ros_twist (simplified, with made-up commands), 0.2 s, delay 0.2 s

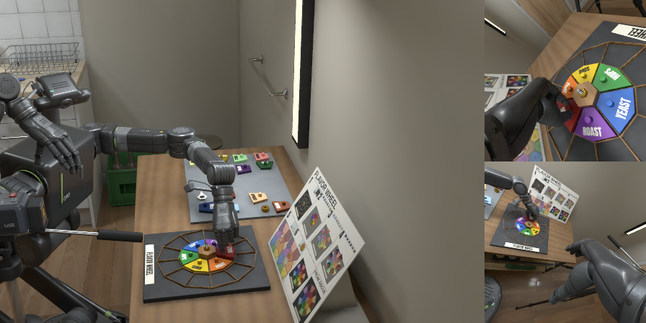R 266 -275 394, -1 1 -100, 100 0 -1, 96, tips 15 -12 123, 21 106 124, 4 106 125, -13 107 122, -28 104 102. L 630 -44 50, 8 4 -100, -30 95 2, 2, tips 15 -34 124, 16 -57 125, 6 -45 63, -11 -43 56, -22 -42 51. Base. Camera 1082 -1360 997, -26 87 -43, 96 28 -1

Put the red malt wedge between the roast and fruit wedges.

right_twist: {linear: {x: 0.000, y: 0.000, z: 0.000}, angular: {x: 0.00, y: 0.00, z: 0.00}}
right_gripper: {position: 0.096}
right_thumb: {thumb_x: 0.000, thumb_y: 0.000, thumb_z: 0.000}
right_index: {index_x: 0.000, index_y: 0.000, index_z: 0.000}
right_middle: {middle_x: 0.000, middle_y: 0.000, middle_z: 0.000}
right_ring: {ring_x: 0.000, ring_y: 0.000, ring_z: 0.000}
right_little: {little_x: 0.000, little_y: 0.000, little_z: 0.000}
left_twist: {linear: {x: 0.006, y: 0.003, z: -0.015}, angular: {x: -0.12, y: 0.20, z: 0.01}}
left_gripper: {position: 0.004}
left_thumb: {thumb_x: -0.001, thumb_y: 0.025, thumb_z: 0.004}
left_index: {index_x: 0.000, index_y: -0.017, index_z: 0.006}
left_middle: {middle_x: 0.000, middle_y: 0.000, middle_z: 0.000}
left_ring: {ring_x: 0.000, ring_y: 0.000, ring_z: 0.000}
left_little: {little_x: 0.000, little_y: 0.000, little_z: 0.000}
cmd_vel: {linear: {x: 0.000, y: 0.000}, angular: {z: 0.00}}
